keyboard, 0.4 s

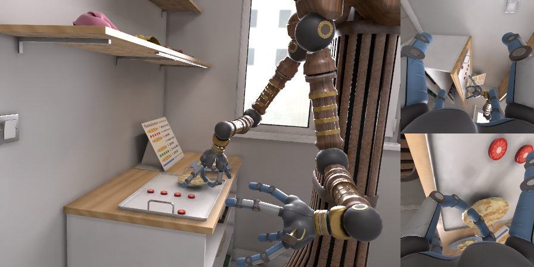R 58 470 1487, -20 95 25, -61 -32 73, 8, tips 0 -14 163, 143 0 160, 0 14 163, -142 0 161. L 152 369 842, -83 25 49, -51 -67 -53, 195, tips 0 110 179, 110 0 179, 0 -110 179, -110 0 179. Base. Camera 512, 1 16 99, 100 -5 0

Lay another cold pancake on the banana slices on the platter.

R> a6 r1 w6 i2 j2 z17 thumb 0 -6 0 middle 0 6 0 ring -1 0 -1
